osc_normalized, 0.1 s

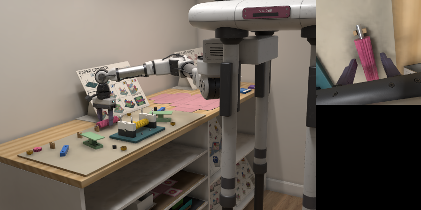R 824 -5 897, 0 0 -100, 100 0 0, 56. Base. Camera -369 1233 1381, 56 -79 -23, -82 -57 -4

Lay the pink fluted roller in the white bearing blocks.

[0.000, 0.000, 0.000, 0.000, 0.000, 0.000, 0.66, 0.000, 0.000, 0.000]
